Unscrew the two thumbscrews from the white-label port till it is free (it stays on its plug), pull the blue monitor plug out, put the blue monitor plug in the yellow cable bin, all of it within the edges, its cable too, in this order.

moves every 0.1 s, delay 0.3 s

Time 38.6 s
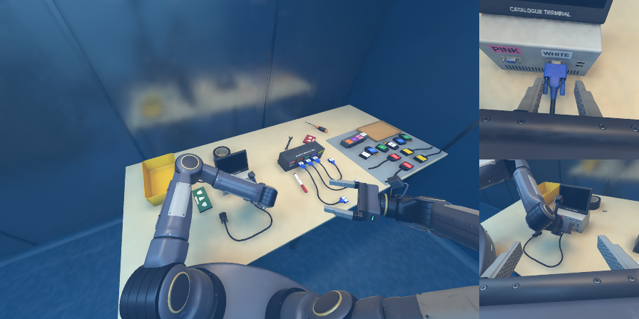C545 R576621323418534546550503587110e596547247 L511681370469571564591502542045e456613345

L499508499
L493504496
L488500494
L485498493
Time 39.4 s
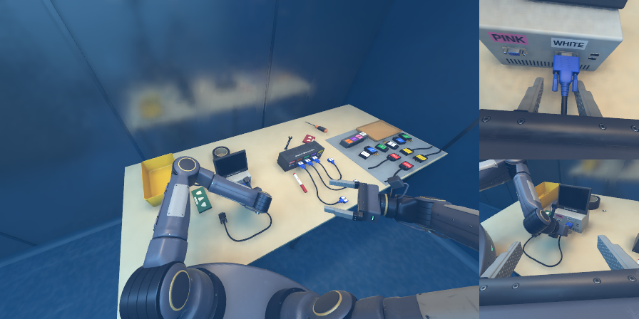C545 R575621323418534546550503587110e595546246 L506686368472571565592499540045e451616344

L494485497500499500507
L494487497
L499491499
L505495502
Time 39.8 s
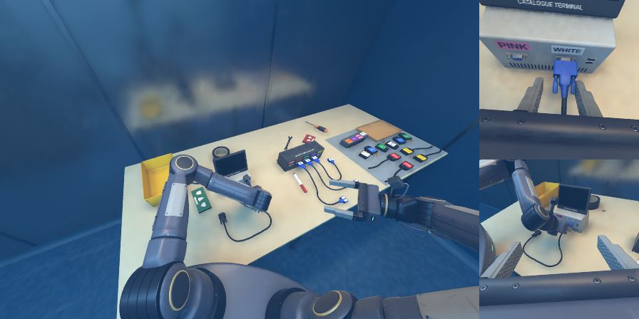C545 R575621323418534546550503587110e595546246 L506681368473571565592499540045e450612344

L510498505
L512500507
L507503504
L503506502
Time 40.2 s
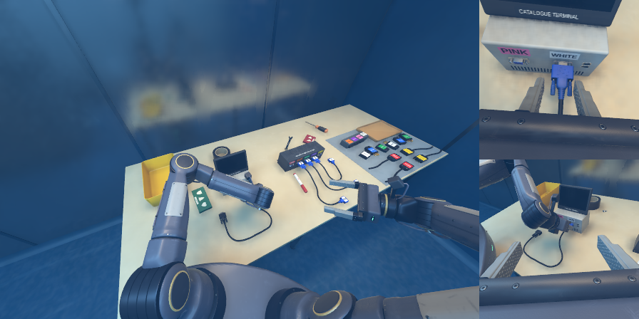C545 R575621323418534546550502587110e595546247 L509679369472571564591499541042e453612344

L503511501501501499500
L504513501
L504513501
L503510500
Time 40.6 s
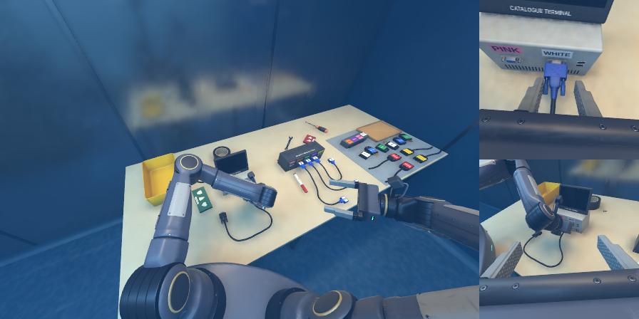C545 R576621323418534546550503587110e596547247 L511682370470571564591501541044e456613345

L499506498
L493503496
L488500494
L486498494
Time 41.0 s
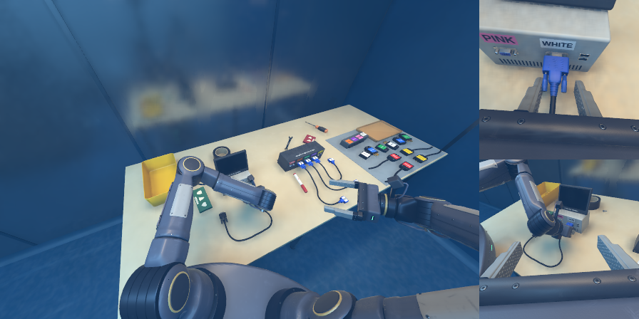C545 R575621323418534546550503587110e596547247 L510686370471571564591500541043e456616345

L491495496
L494492497
L495488497
L495486496e497495499
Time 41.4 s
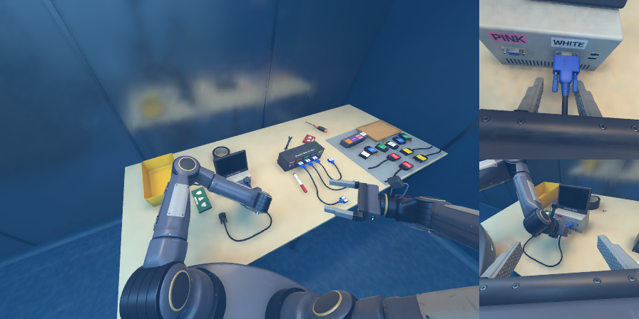C545 R575621323418534546550503587110e595546246 L506686368472571565592499540045e451615344

L495485496e496495499
L496486496
L500492499
L505497502
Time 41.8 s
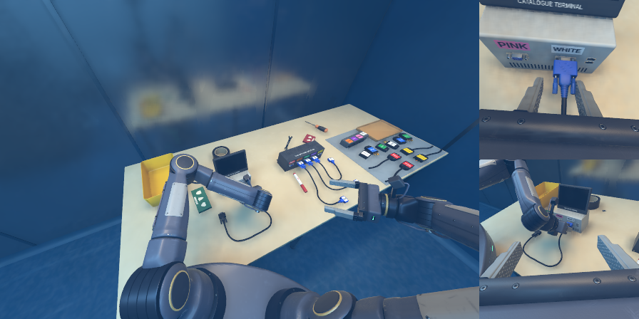C545 R575620323418534546550503587110e594546246 L506680367473571565592499540045e450611344

L505499502
hold
hold
hold
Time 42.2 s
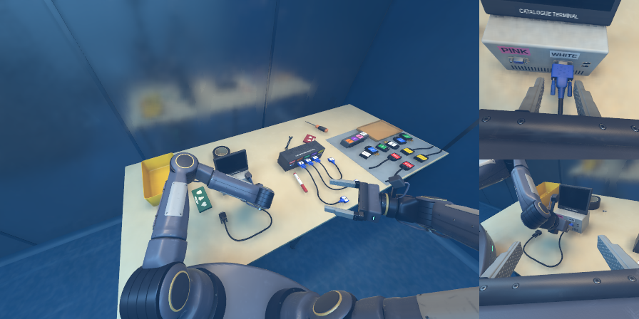C545 R575620323418534546550503587110e595546246 L509678368472571565591499540042e453611344

L497500503501500501504
L496502506502500501500
L494504510504500501500
L493505512505500502500
L494504511504500502500
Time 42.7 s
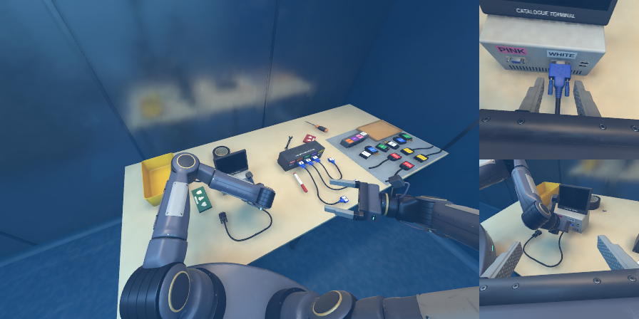C545 R575620323418534546550503587110e595546246 L508679369471570565591500541042e453611344

L496502507503500501500
L497501503
hold
hold
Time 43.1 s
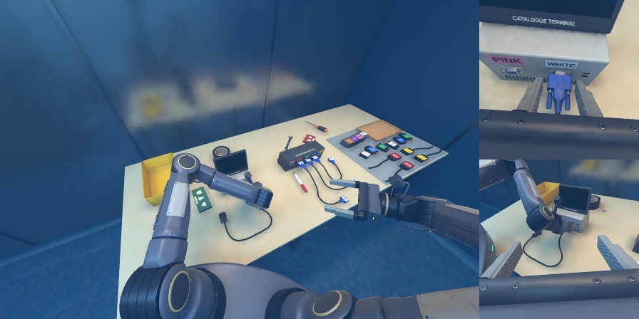C545 R575620323418534546550503587110e595546246 L506681374469565569591500541046e453612344

L499499499500500500460
L499499500500500500460
L500499500500500500460
hold
L499499499500500500460
L499499499501500500466
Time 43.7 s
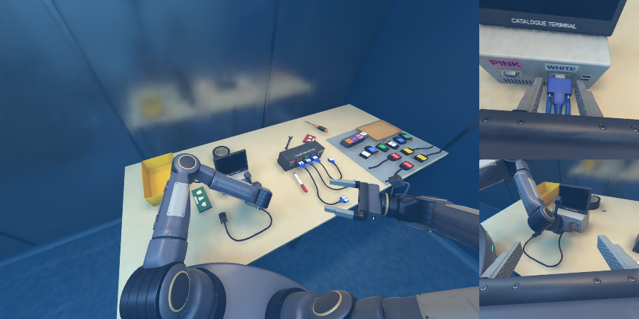C545 R575620323418534546550503587110e595546246 L506681375469565570591500541046e453612344

hold
L500499497
L501499495
L503499492
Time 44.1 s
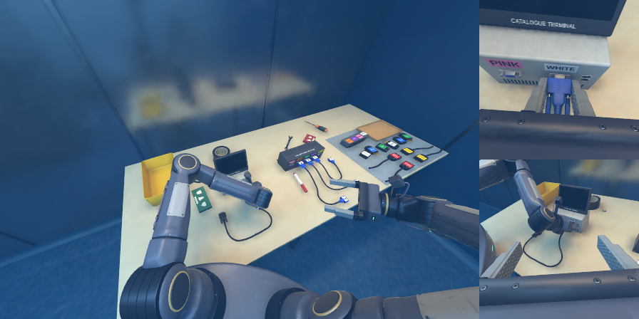C545 R575620323418534546550503587110e595546246 L506681375469564570591500541033e453612344

L504499489
L505499486
L506499484
L505499487
